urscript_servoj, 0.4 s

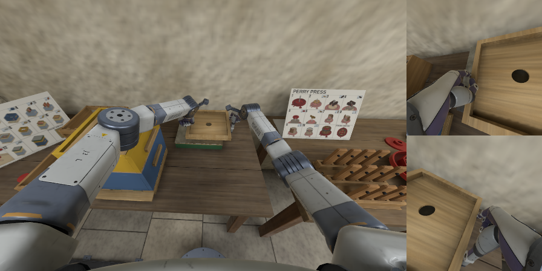R joints 56 12 -32 44 34 -53 21, 784 -172 112, 3 24 -97, 100 -7 1, 71, tips 12 -12 123, 15 104 124, 6 43 74, -10 40 66, -22 39 60. L joints 83 4 -108 41 74 -62 82, 736 73 120, -12 -18 -98, -82 -53 20, 0, tips 33 -78 95, 24 -116 118, 5 -40 64, -10 -38 59, -22 -37 54. Torso joints 731. Base. Head 0 46. Camera 133 0 683, 70 0 -72, 0 -100 0
servoj([0.9760, 0.2080, -0.5611, 0.7687, 0.5887, -0.9231, 0.3628]) # right
rq_move(66) # right
set_thumb([0.012, -0.012, 0.123]) # right
set_index([0.015, 0.104, 0.124]) # right
set_middle([0.006, 0.043, 0.074]) # right
set_ring([-0.010, 0.040, 0.066]) # right
set_little([-0.022, 0.039, 0.060]) # right
servoj([1.4510, 0.0756, -1.8904, 0.7240, 1.2920, -1.0767, 1.4328]) # left
rq_move(255) # left
set_thumb([0.033, -0.078, 0.095]) # left
set_index([0.024, -0.116, 0.118]) # left
set_middle([0.005, -0.040, 0.064]) # left
set_ring([-0.010, -0.038, 0.059]) # left
set_little([-0.022, -0.037, 0.054]) # left
set_torso([0.731])
set_base([0.000, 0.000, 0.0000])
set_head([0.0010, 0.8006])

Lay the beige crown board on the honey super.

servoj([0.8558, 0.3631, -0.5707, 1.3121, 0.5908, -1.2132, 0.5680]) # right
rq_move(59) # right
set_thumb([0.032, -0.013, 0.122]) # right
set_index([0.024, 0.108, 0.123]) # right
set_middle([0.006, 0.044, 0.074]) # right
set_little([-0.021, 0.039, 0.060]) # right
servoj([1.6275, 0.2989, -1.8784, 1.2876, 1.2458, -1.2174, 1.6724]) # left
set_index([0.037, -0.090, 0.125]) # left
set_ring([-0.010, -0.037, 0.059]) # left
set_base([0.000, 0.000, -0.0001])
